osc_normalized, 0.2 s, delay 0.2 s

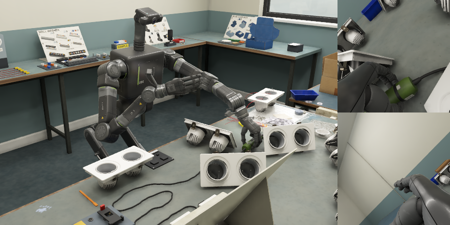R 487 -68 1107, 23 96 15, 91 -27 32, 96, tips 15 -12 123, 21 106 124, 4 106 125, -13 107 122, -28 104 102. L 740 80 785, -2 0 -100, -100 -8 2, 32, tips 16 -22 124, 24 -69 125, 6 -69 125, -10 -40 59, -21 -40 54. Base. Camera 1495 -1322 1572, -63 68 -37, 73 68 1

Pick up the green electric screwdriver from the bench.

[0.000, 0.000, 0.000, 0.000, 0.000, 0.000, -1.00, 0.000, 0.000, 0.000, 0.000, 0.000, 0.000, 0.000, 0.000, 0.000, 0.000, 0.000, 0.000, 0.000, 0.000, 0.000, -0.001, 0.030, 0.101, -0.185, -0.014, 0.001, 0.64, 0.000, 0.000, 0.000, 0.000, 0.000, 0.000, 0.000, 0.000, 0.000, 0.001, -0.004, -0.009, -0.003, -0.006, -0.004, 0.000, 0.000, 0.000]
